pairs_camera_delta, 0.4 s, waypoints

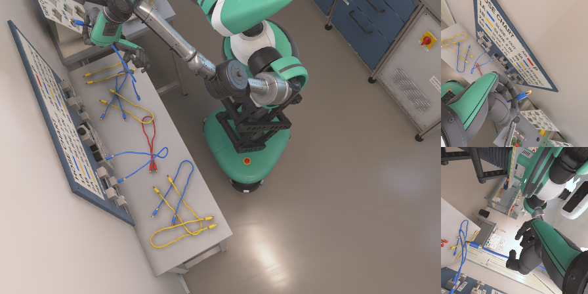R -317 -279 1306, 11 99 -8, 99 -11 2, 14, tips 17 27 107, 17 67 108, 6 43 74, -10 40 66, -21 39 60. L -363 -328 917, -66 -43 62, 18 -89 -42, 0, tips 16 -37 107, 20 -52 109, 6 -45 62, -10 -43 55, -22 -42 51. Base. Camera 2209, -2 -36 -93

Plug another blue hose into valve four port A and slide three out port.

R: grip=+1 thumb thumb_x=+0 thumb_y=+0 thumb_z=+1 index index_x=+0 index_y=+0 index_z=+0 middle middle_x=+0 middle_y=+1 middle_z=-1 ring ring_x=+0 ring_y=+0 ring_z=+0 little little_x=+0 little_y=+0 little_z=+0 | L: position x=+0 y=+0 z=+0 thumb thumb_x=+3 thumb_y=-13 thumb_z=-8 index index_x=+1 index_y=+13 index_z=-9 middle middle_x=+0 middle_y=+0 middle_z=+0 ring ring_x=+0 ring_y=+0 ring_z=+0 little little_x=+0 little_y=+1 little_z=+0 | base forward=+0 left=+0 turn_left=+0.0
